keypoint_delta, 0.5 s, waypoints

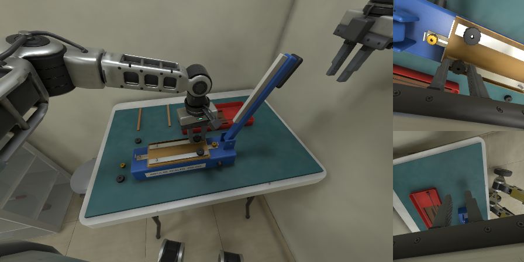R 358 173 361, 0 100 0, 19 0 -98, 24. L 2 386 332, 0 100 0, -95 0 -32, 33. Base. Head 9 47. Camera 496, 0 73 68, 100 0 0

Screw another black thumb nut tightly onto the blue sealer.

R500500500 L501500500543500464453500536 B500500500 E499499
